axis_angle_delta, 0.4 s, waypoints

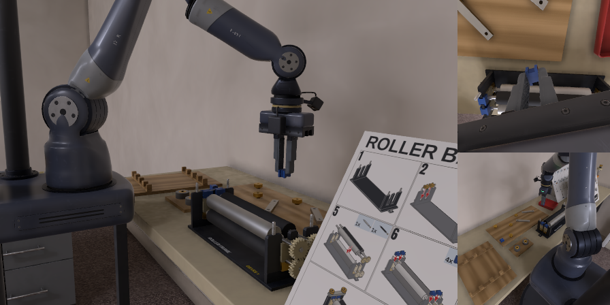R 445 -267 152, 0 1 -100, 34 -94 -1, 16. Base. Camera -94 -979 337, 48 86 -17, 87 -49 0

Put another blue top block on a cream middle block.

position: -7.0 -12.7 0.0; rotation: -0.03 0.03 -1.00 14.2; gripper: 0.8
base: 0.0 0.0 0.0
